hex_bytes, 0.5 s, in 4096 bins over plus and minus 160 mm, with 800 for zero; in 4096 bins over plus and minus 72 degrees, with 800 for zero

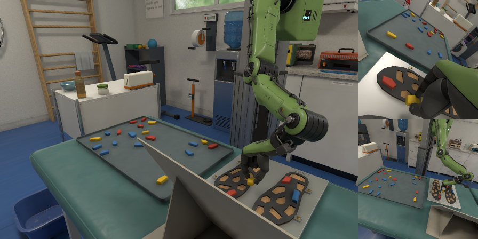R 208 390 532, -1 100 0, -62 0 79, 6, tips 16 33 124, 16 62 125, 7 45 63, -10 43 56. Base. Camera 452, -1 36 93, 100 2 0

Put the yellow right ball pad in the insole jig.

88A90F8DD7A37A284CFFF800800800800800800800800800800800800800800802
